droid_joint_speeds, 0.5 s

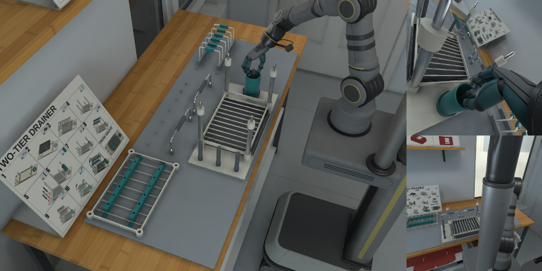R joints 30 15 -2 117 52 49 -107, 436 -102 133, 0 3 -100, 77 64 1, 28, tips 12 19 105, 20 60 106, 5 59 105. Torso joints 577. Base. Camera 158 1127 1141, 25 -63 -74, -93 -36 0

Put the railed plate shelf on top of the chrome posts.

[-0.03, -0.20, -0.03, -0.11, -0.19, 0.21, 0.30, 0.65, 0.000, 0.000, 0.000, 0.000, 0.000, 0.000, 0.000, 0.000, 0.000, 0.000, 0.000, 0.000, 0.000]
